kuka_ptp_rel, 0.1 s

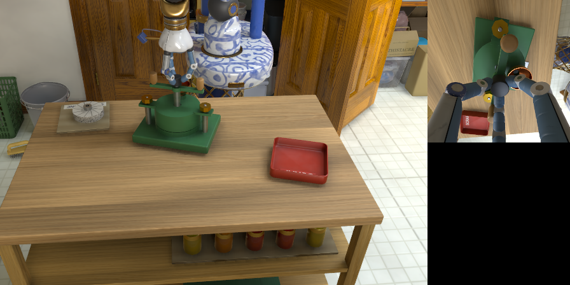R joints 53 29 43 90 -21 69 -147, 507 -176 190, 0 0 -100, -79 61 -1, 22, tips 0 -18 146, 19 9 147, -14 9 145. Torso joints 523. Base. Camera 1601 -176 761, -80 8 -59, 9 100 2

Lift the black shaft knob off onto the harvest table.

PTP_REL {A1 0.16, A2 -0.13, A3 0.04, A4 0.06, A5 0.08, A6 0.04, A7 -0.13}
GRIP(6.9)
